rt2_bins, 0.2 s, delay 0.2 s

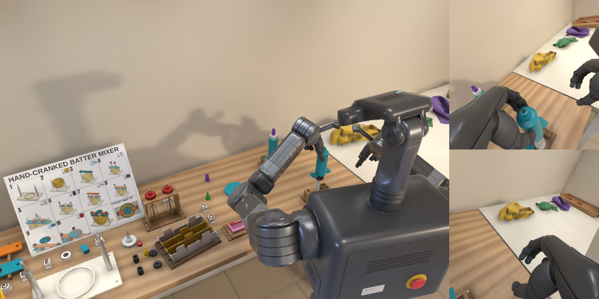R 518 -277 169, 26 25 -93, 71 -71 0, 40, tips 15 19 125, 24 74 125, 6 74 125, -10 40 66, -21 39 59. L 528 -115 218, -9 -34 -93, -97 26 0, 33, tips 16 -22 124, 23 -71 126, 6 -69 125, -10 -43 56, -22 -42 51. Base. Camera -512 410 1059, 80 -12 -58, -18 -98 -4

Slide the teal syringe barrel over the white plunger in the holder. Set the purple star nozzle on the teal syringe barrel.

0 128 128 128 128 128 128 148 128 128 128 128 128 128 128 128 128 128 128 128 128 128 128 128 129 122 130 127 130 206 128 128 128 128 128 128 128 128 128 128 128 128 128 128 128 128 128 128
